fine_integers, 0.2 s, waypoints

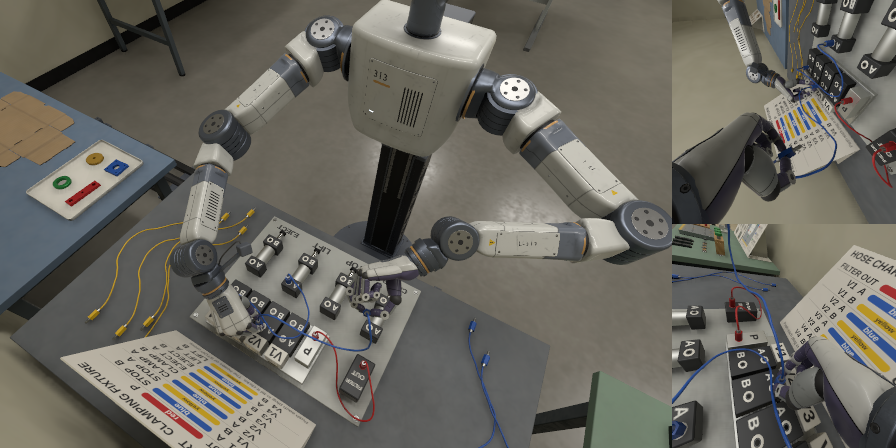R 654 -62 82, -25 25 -94, 64 77 3, 1, tips 15 34 124, 16 56 125, 7 45 63, -10 42 56, -22 42 51. L 576 161 256, 83 12 -55, -14 99 0, 4, tips 18 -32 106, 18 -57 108, 7 -46 63, -10 -44 56, -22 -42 51. Base. Camera 814 210 897, -51 -26 -82, -50 87 3
65390,-6162,8182,-9514,-26400,-2186,146,1481,3416,12404,1627,5638,12531,680,4487,6313,-971,4201,5616,-2185,4153,5109,57583,16059,25587,-1497,21483,797,392,1758,-3235,10592,1844,-5694,10787,659,-4561,6277,-1040,-4358,5551,-2198,-4165,5057,0,0,0

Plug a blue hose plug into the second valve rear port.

65044,-6061,8164,-9519,-26399,-2178,0,2017,6420,11096,2186,2788,11054,676,4439,6309,-981,4179,5620,-2117,4068,5183,57578,16063,25587,-1499,21483,799,0,1653,-3469,10296,1996,-5006,10427,661,-4561,6288,-1010,-4349,5552,-2214,-4156,5083,0,6,-4
